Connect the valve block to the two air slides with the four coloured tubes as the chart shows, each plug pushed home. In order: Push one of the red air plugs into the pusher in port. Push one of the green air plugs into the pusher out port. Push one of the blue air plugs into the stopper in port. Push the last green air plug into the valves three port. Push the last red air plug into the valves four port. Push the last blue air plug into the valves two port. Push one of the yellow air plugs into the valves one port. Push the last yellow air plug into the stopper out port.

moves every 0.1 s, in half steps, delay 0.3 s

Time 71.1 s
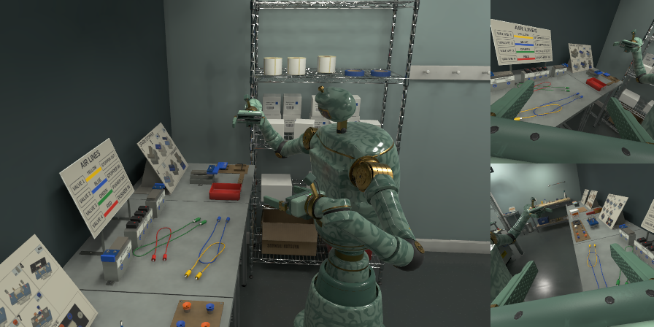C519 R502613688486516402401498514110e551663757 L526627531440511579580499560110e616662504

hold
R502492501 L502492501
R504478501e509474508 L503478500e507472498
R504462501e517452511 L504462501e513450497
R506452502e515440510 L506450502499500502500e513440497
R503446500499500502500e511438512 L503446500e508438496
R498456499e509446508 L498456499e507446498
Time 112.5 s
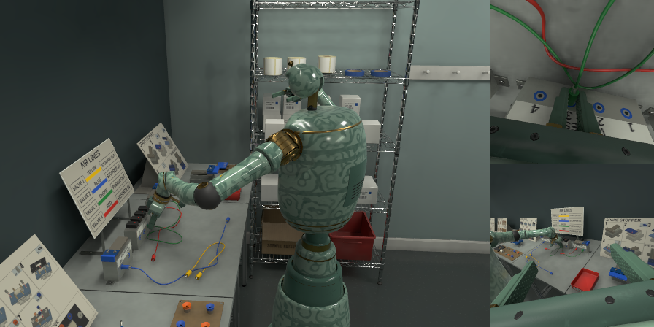C519 R544595757416516448447498585110e634639762 L405702619462592503491500400014e468641560

L504498501500500500512
hold
hold
hold
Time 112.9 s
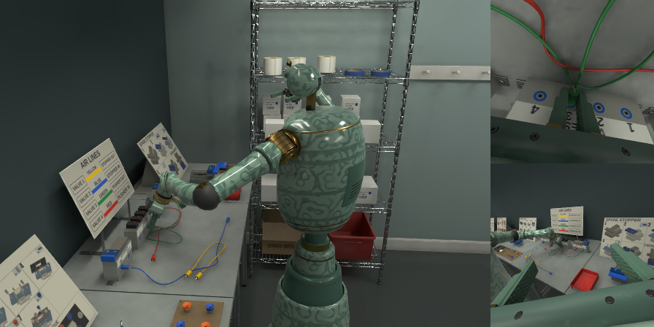C519 R543595757416516448447498585110e634639762 L405702619460591503491500400014e469640559

L501498498500500500505
L507484498
L517464496498502499500
L528444482492518501500
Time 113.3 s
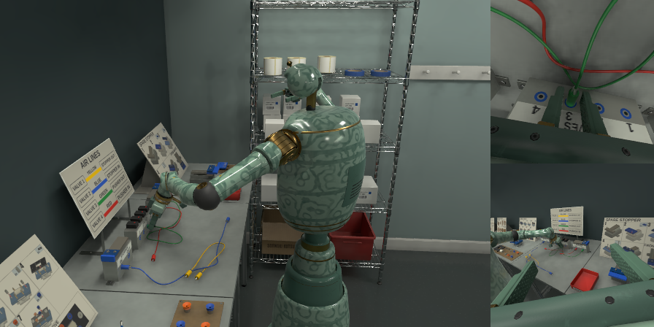C519 R543595757416516448447498585110e634639762 L405702619460591503491500400031e469640559

L535436461482536503500
L526454441472552503500
L513482428463566501500
L508502421457572493500
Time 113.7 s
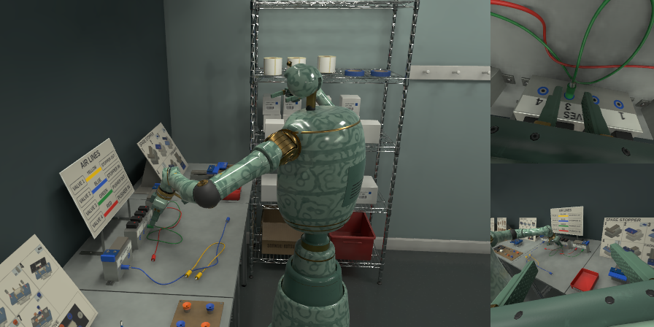C519 R543595757416516448447498585110e634639762 L410693616459591503482495402031e471632552

L508510421453570485500
L510516422451568475500
L511520424450566466500
L512522426454560462500
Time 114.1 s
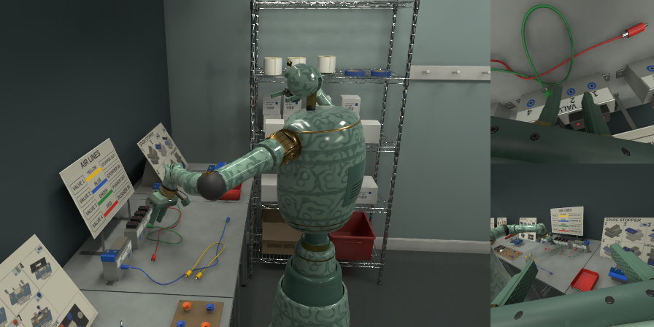C519 R543595757416516448447498585110e634639762 L413690603460592498443474422031e474624545

L512524432458556460500
L510518451468542466500
L507512467478528477500
L504506483489514488500
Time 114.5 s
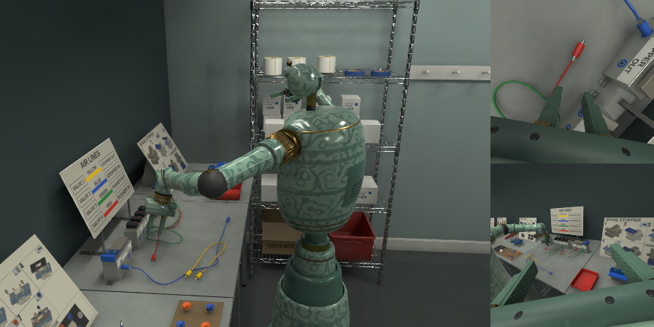C519 R543595757416516448447498585110e634639762 L415694586478595480408472471031e475624545

hold
hold
hold
L500514490500498500500
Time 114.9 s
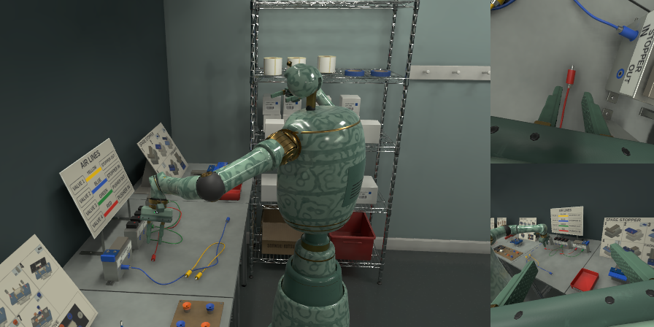C519 R543595757416516448447498585110e634639762 L417697578489594467401488498031e473627547

L502530478500494500500
L502540473499492502500
L500546474499494502500
L500540484500496500500
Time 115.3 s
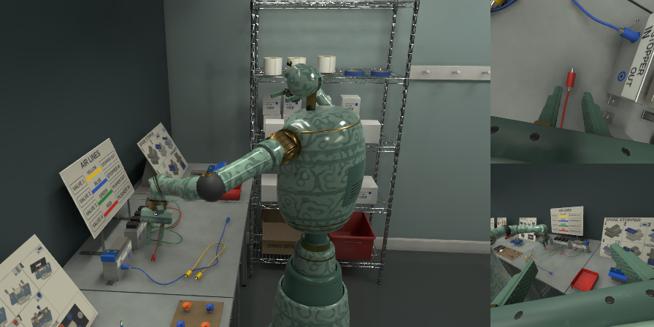C519 R543595757416516448447498585110e634639762 L417699576490594467401488496031e473627547

L498528496
L498514499
hold
L500506500500500500470
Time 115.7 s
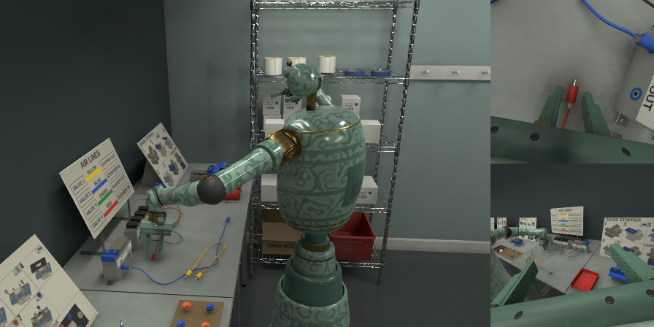C519 R543595757416516448447498585110e634639762 L417708572491594466401488492031e474630547

hold
hold
hold
hold
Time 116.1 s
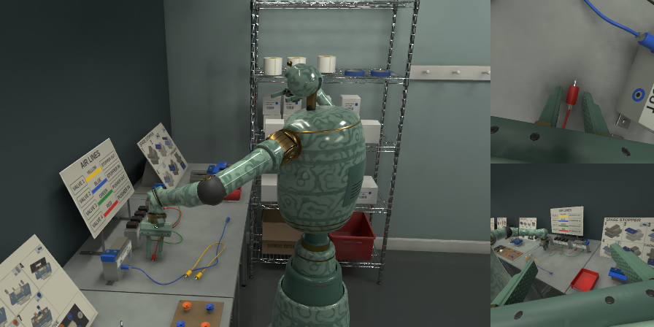C519 R543595757416516448447498585110e634639762 L417709572492594466401488492015e474631548

hold
L500484500
L499460502502502501500
L500430513504512501500
L504416529507526501500
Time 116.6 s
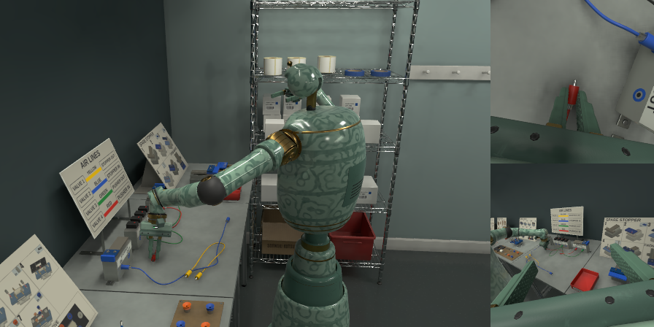C519 R543595757416516448447498585110e634639762 L417709572491594466401488492014e474631548

L504434552509546505500
L503466572514564509500
L503486581511572512500
L505492585507574514500
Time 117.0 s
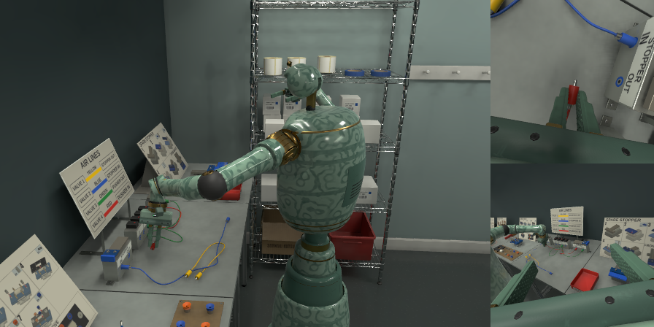C519 R543595757416516448447498585110e634639762 L417696575487594470401487502014e475624544

L507496586501574511500
L508498587494574511500
L511502587488574508500
L513504588482574503500
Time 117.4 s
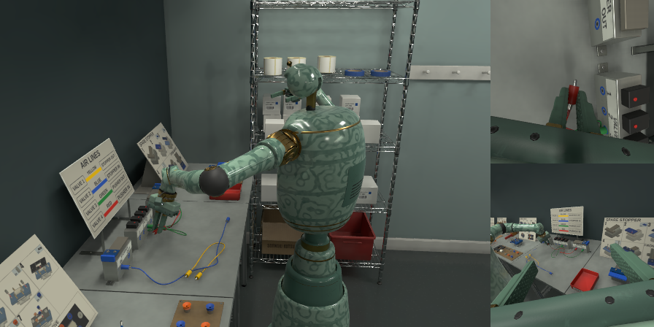C519 R543595757416516448447498585110e634639762 L417691592468594488416478549014e476620542

L512508585477572499500
L511512584477572496500e471546557
L501526574478564495500e473542558
L489538561481552498500
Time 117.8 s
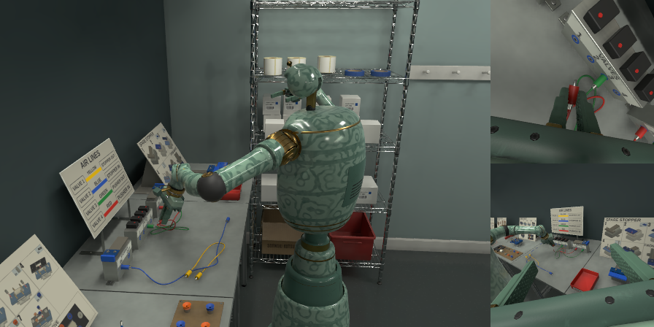C519 R543595757416516448447498585110e634639762 L420691611461592500457482589014e473628547

L482542537490530500500
L480536515497512500500
L489522501
hold
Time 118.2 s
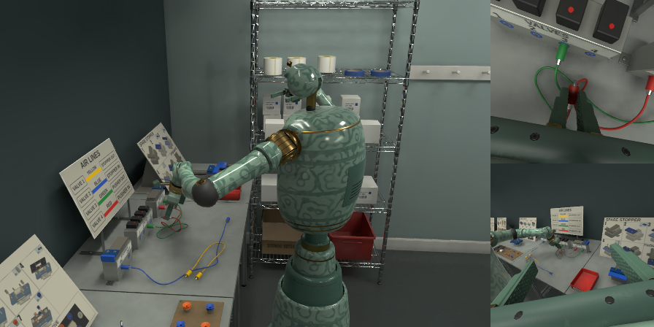C519 R543595757416516448447498585110e634639762 L420697628465594502504499600014e467639560

hold
hold
L482500500500498497500
L465498502
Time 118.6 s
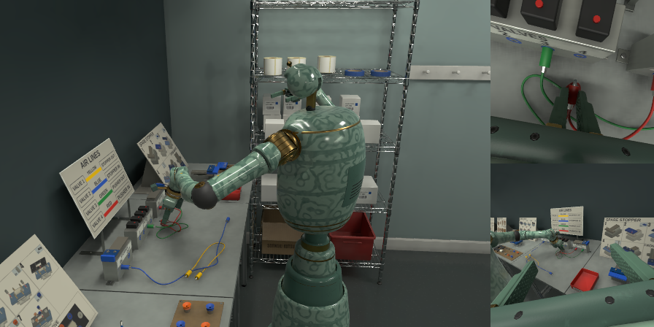C519 R543595757416516448447498585110e634639762 L417702630465594503509500600014e467642563

L459498502500500497500
L463498503
L469498503
L473498501
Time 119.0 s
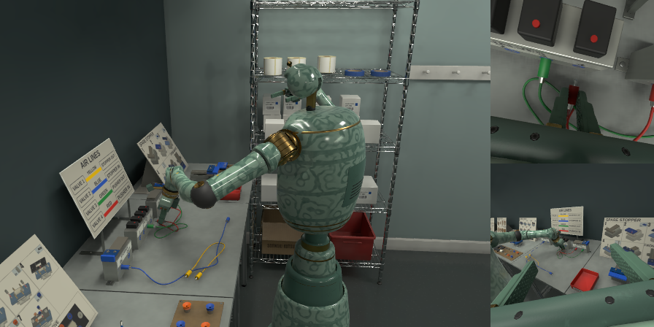C519 R543595757416516448447498585110e634639762 L412702630467594503509500600014e466642565

L472498503
L467498502
L475498502
L479500501
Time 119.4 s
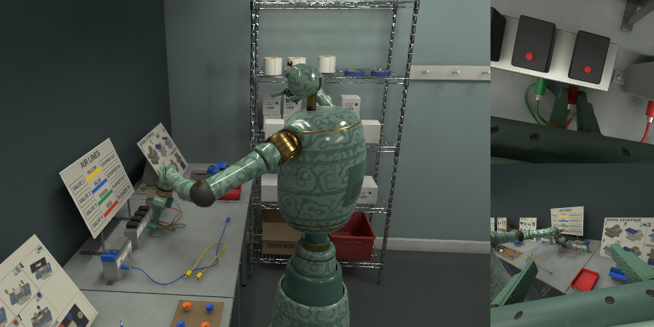C519 R544595757416516448447498585110e634639762 L407702630469595502509500600014e464643569

L490500500
L501500498
L506498499
L504498501502500501500
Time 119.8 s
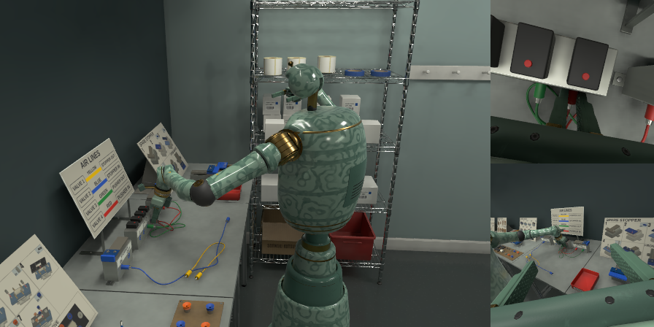C519 R544595757416516448447498585110e634639762 L406702631470595502509501600014e464643571

hold
hold
L503498500500500500512
hold
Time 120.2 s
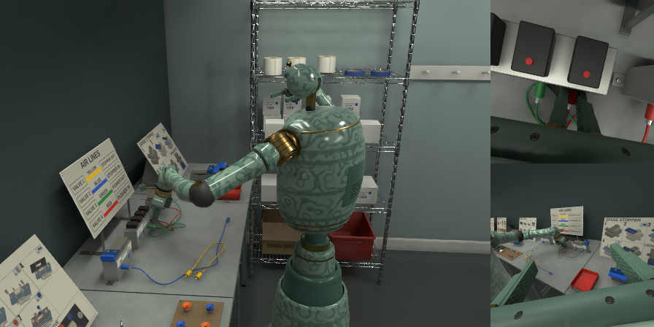C519 R543595757416516448447498585110e634639762 L406702631467594503509500600014e464643569

L504496498500500500504
L510482498
L521464499501498498500
L550446502505488497500
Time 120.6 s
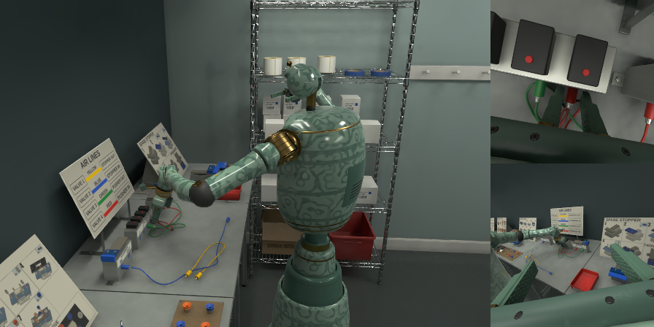C519 R543595757416516448447498585110e634639762 L406702631467594503509500600030e464643569

L577440507512474495500
L597456515520456488500
L607480521527442483500
L610496524526436478500
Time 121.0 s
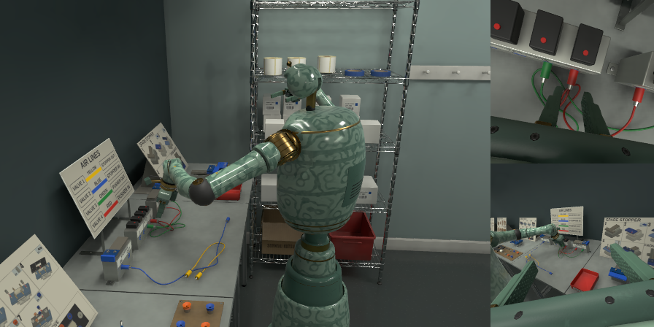C519 R543595757416516448447498585110e634639762 L414693631468595504502497600030e465639565

L610504524523434472500
L610510524520434467500
L612514525516434462500
L613518523512434458500
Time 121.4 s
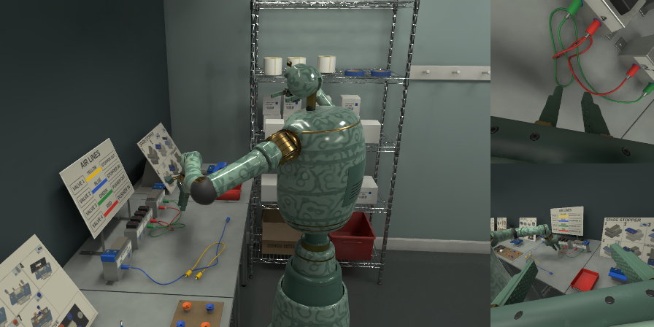C519 R543595757416516448447498585110e634639762 L440689637479597511452480586030e467636560

L611522522509436455500
L609524522503440453500
L600522520499444455500
L580518517497456463500
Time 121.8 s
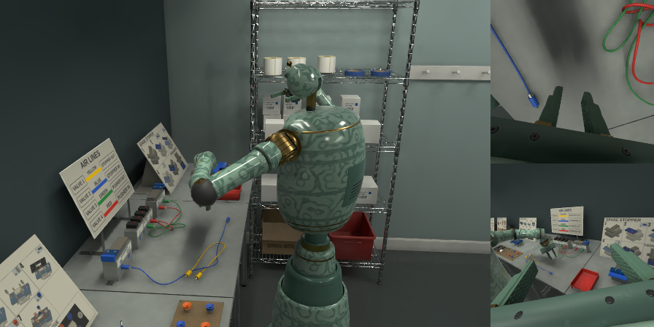C519 R543595757416516448447498585110e634639762 L461692641498599515417490555030e467637560

L554512511496472473500
L527506505499486486500
hold
hold
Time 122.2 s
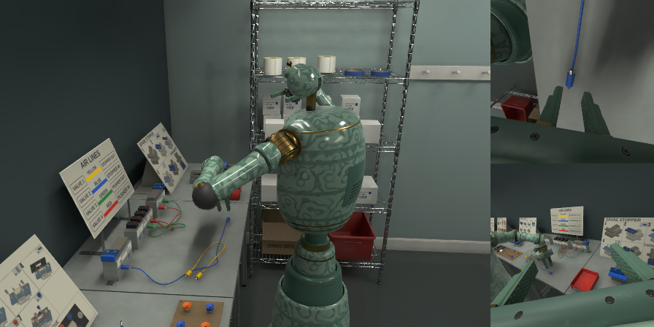C519 R543595757416516448447498585110e634639762 L480696645521596518404517521030e467642563

hold
L499516502
L499532502
L499542502
L499544502
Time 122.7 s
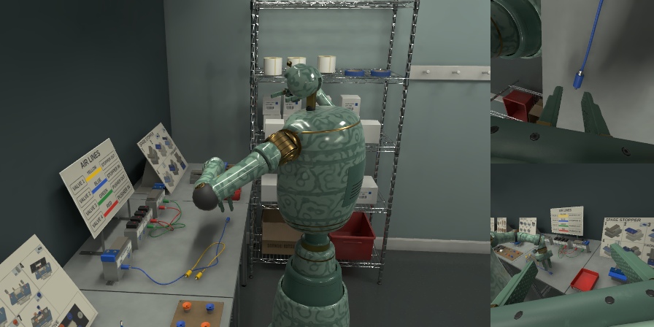C519 R543595757416516448447498585110e634639762 L482697646524595519404521517030e468643563

L503538500
L506526499
L501514498
L501506498
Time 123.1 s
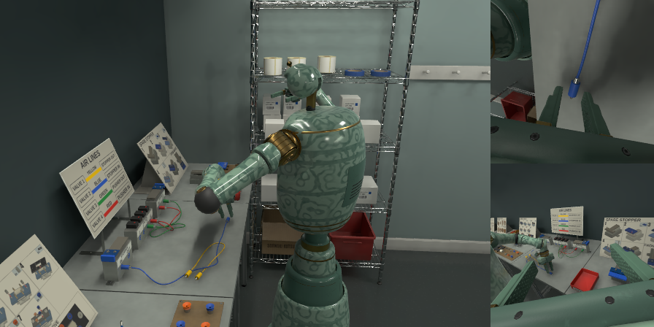C519 R543595757416516448447498585110e634639762 L482705646524595518404521517030e469647564

L501506498498500499471
hold
hold
hold
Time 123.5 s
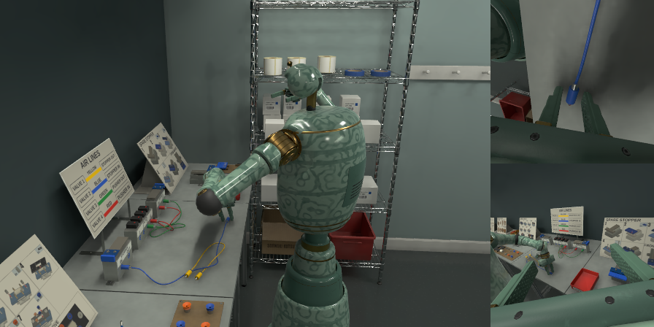C519 R543595757416516448447498585110e634639762 L482708646523595519404520517030e470648564

hold
hold
L501482498
L500458497500498500500
L482430490497486503500
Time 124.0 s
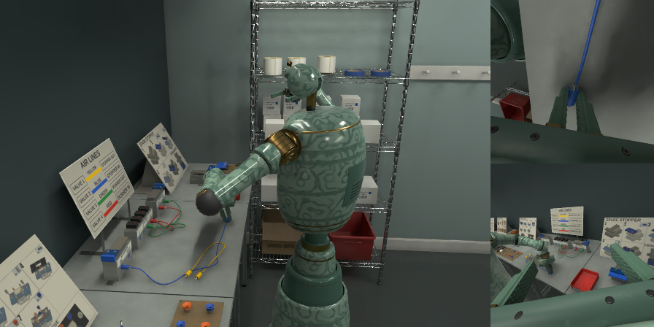C519 R543595757416516448447498585110e634639762 L482709646524595518404521517014e470648564

L464416481494474508500
L437438463489456514500
L415470453486440520500
L404488447488432521500
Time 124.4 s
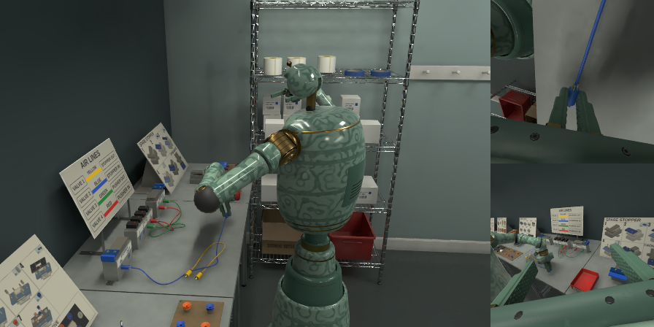C519 R543595757416516448447498585110e634639762 L481700645522596519403520512014e468643562

L401494444492430522500
L403496445496430517500
L404498444500428513500
L405502442501428508500
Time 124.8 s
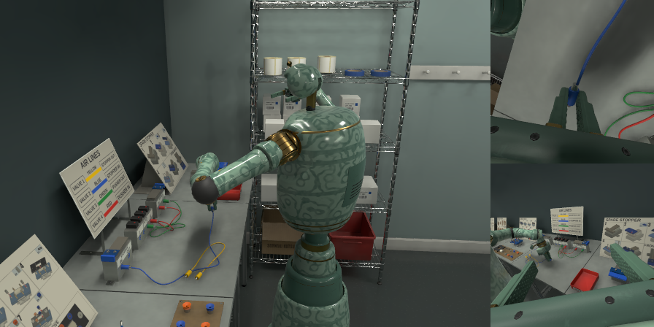C519 R543595757416516448447498585110e634639762 L461691634499599514407504464014e469631553

L405504442502430504500
L405506442502430501500
L408510445503432500500
L415524455503442500500
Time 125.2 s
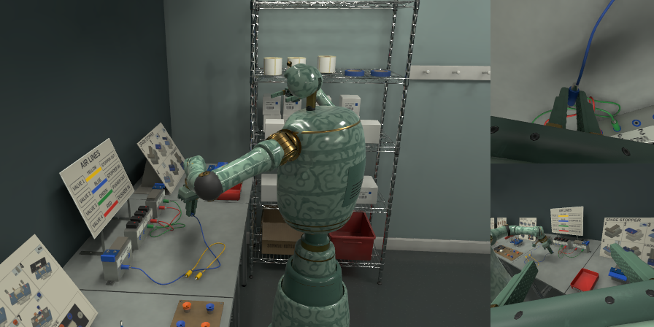C519 R543595757416516448447498585110e634639762 L442691623485598509434498425014e471627549

L422538466503456500500
L443542481500474500500
L464536493500490500500
L484522500
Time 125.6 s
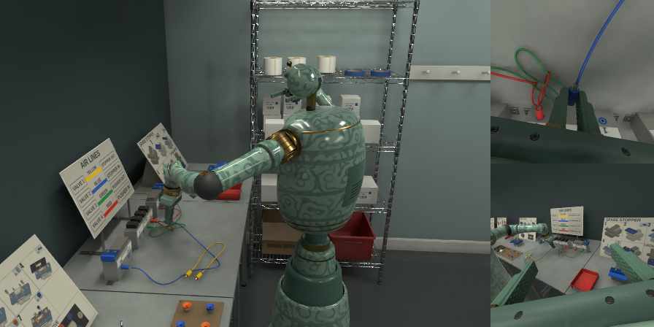C519 R543595757416516448447498585110e634639762 L420696610483598503483500401014e470629551

hold
L502500501
hold
hold
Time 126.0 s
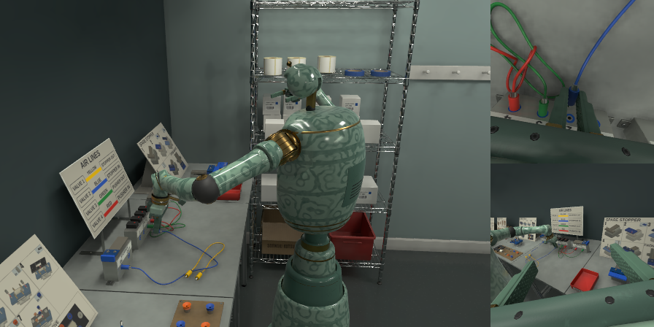C519 R543595757416516448447498585110e634639762 L413702609483599501491500400014e469632554

hold
hold
L502498501
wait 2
L500500500
hold
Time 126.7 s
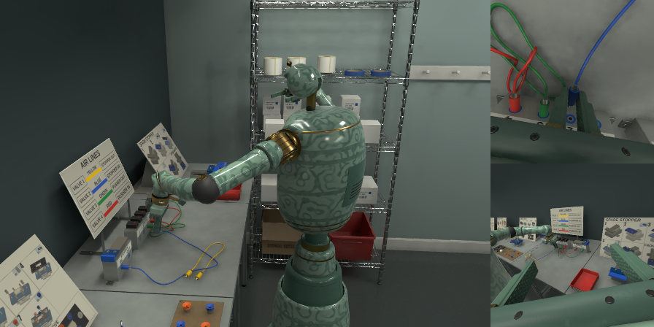C519 R543595757416516448447498585110e634639762 L413702609483599502491500400014e469632554

L493498496500498503500
L476498491
L466498490500500503500
L468500494
L473498498
L475498502
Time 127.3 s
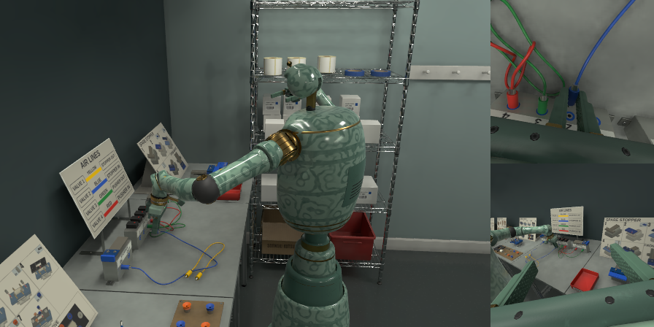C519 R543595757416516448447498585110e634639762 L411702608482598501492500400014e469633555

L475496502
L472498503
L472498503
hold
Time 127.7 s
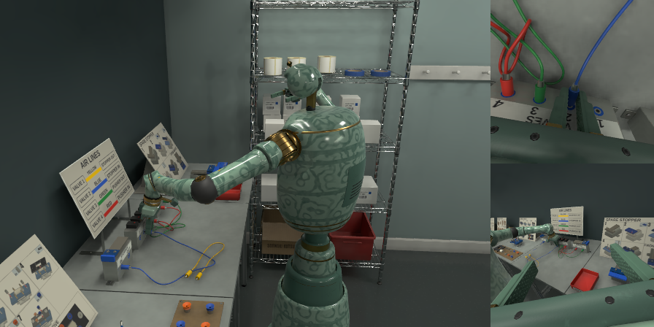C519 R543595757416516448447498585110e634639762 L405702607482598501491500400014e467634558

L484498500
L498498499
L506498499
L506498499
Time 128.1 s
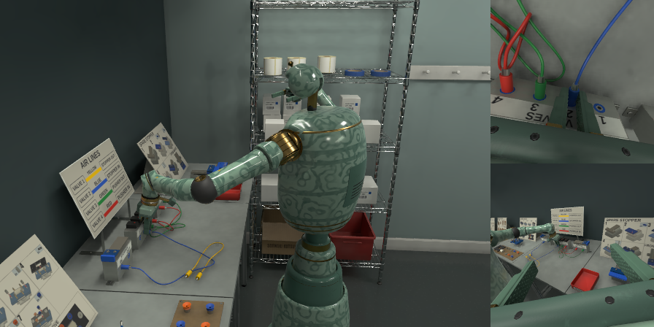C519 R544595757416516448447498585110e634639762 L404702608484599501491500400014e466635560

hold
hold
L504496501
L506496499500500500511
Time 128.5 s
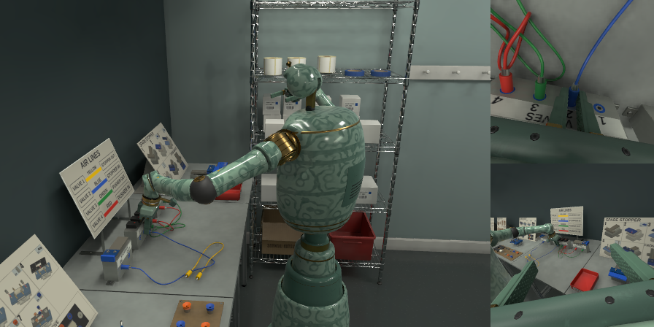C519 R543595757416516448447498585110e634639762 L404702608481598501491500400014e467634558

hold
hold
hold
L503492500500500500505
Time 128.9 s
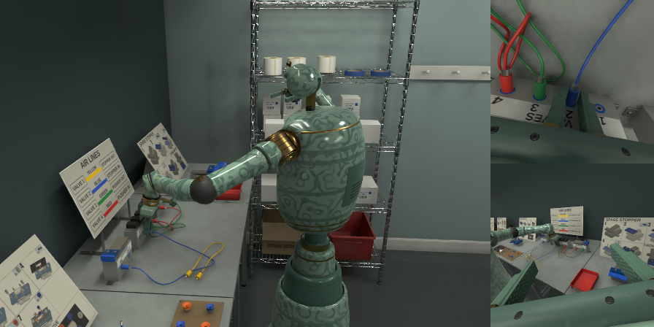C519 R543595757416516448447498585110e634639762 L404702608481598501491500400025e467634558

L511476499
L529456487500494503500
L548440470501484506500
L562444447502468510500
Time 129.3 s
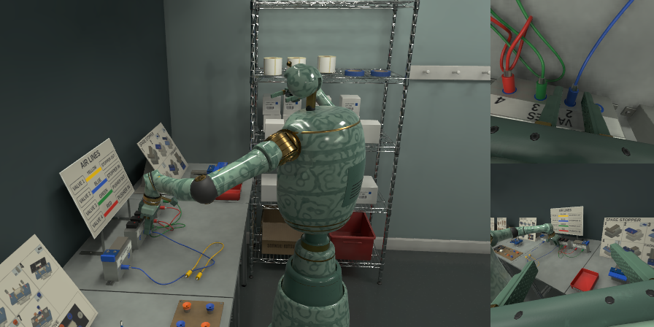C519 R543595757416516448447498585110e634639762 L405700608481598501491500400030e467634558

L564468423506452515500
L564488410507444516500
L565496406506442515500
L566504404504440511500
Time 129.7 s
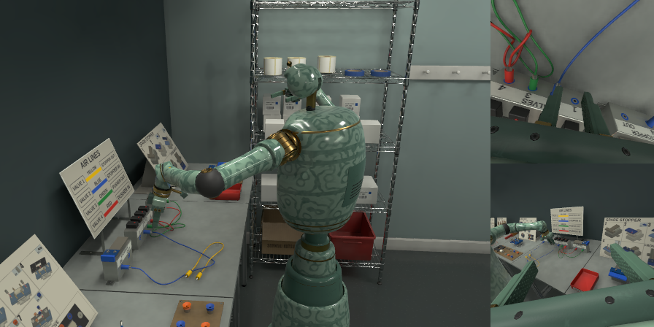C519 R543595757416516448447498585110e634639762 L415689599474596499510501400030e473624546

L568512406502440504500
L568518406498440499500
L565522406494440498500
L565524409493442496500
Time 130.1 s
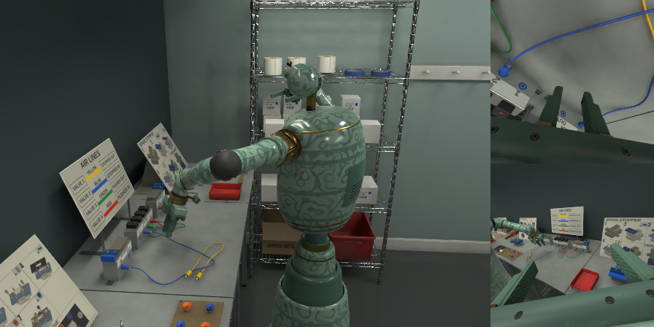C519 R543595757416516448447498585110e634639762 L430689578466593488551508415030e486604534

L564526410490442497500e515484494
L554524425490452497500
L540518445490466497500
L524510468491480498500
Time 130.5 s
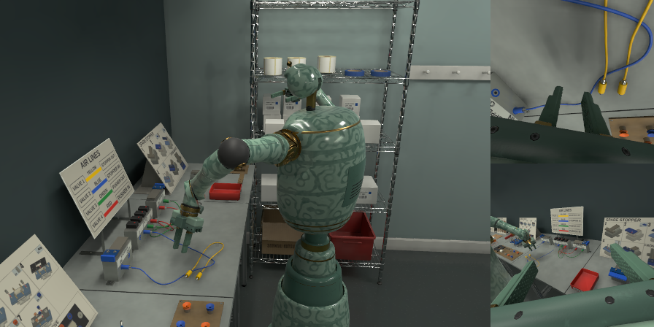C519 R543595757416516448447498585110e634639762 L445694558476593472584505445030e492594533

hold
L501500498500498500500
hold
hold
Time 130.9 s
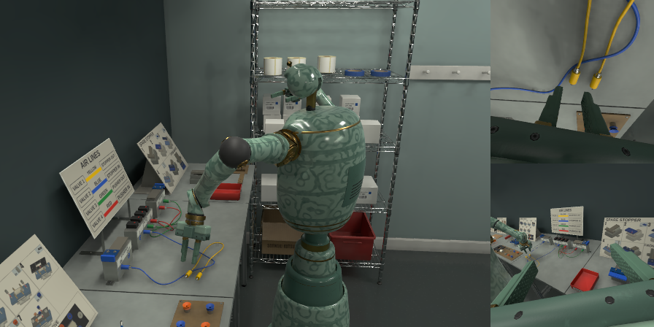C519 R543595757416516448447498585110e634639762 L452697548485591461594501465030e493593532

L496510483500504500494
L490522465500506500500
L487532456
L489534457
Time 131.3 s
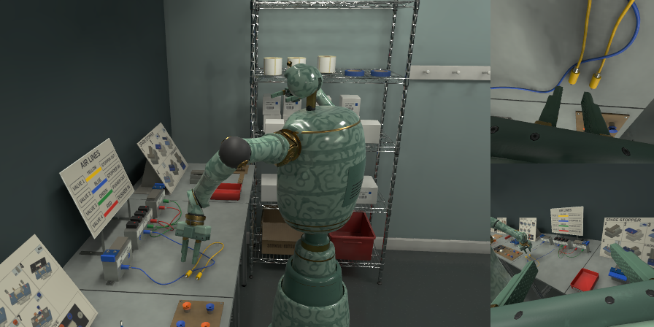C519 R543595757416516448447498585110e634639762 L452698546485591461594501465024e493593532

L493532468
L496530483
L498522496
L500512503
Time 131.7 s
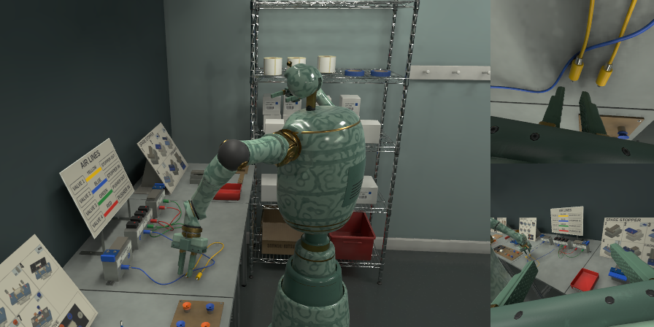C519 R543595757416516448447498585110e634639762 L450705538485591462593500464024e492595532

L501506514
L504502524
L509502533501500498500
L510502535
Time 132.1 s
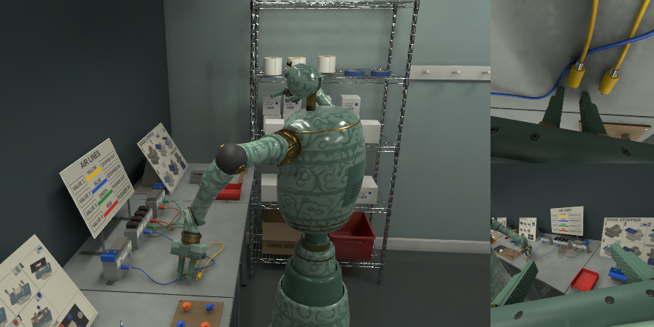C519 R543595757416516448447498585110e634639762 L449709538484591461593500463024e490599533

L510502535
L510502532
L508504522
L504506511
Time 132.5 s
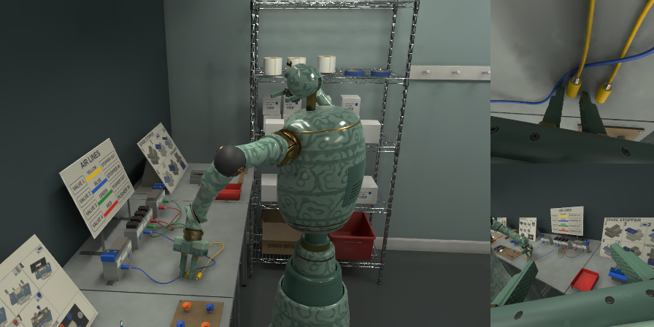C519 R543595757416516448447498585110e634639762 L451709544485591461593500463024e488601533

L504506508503500500476
hold
hold
hold
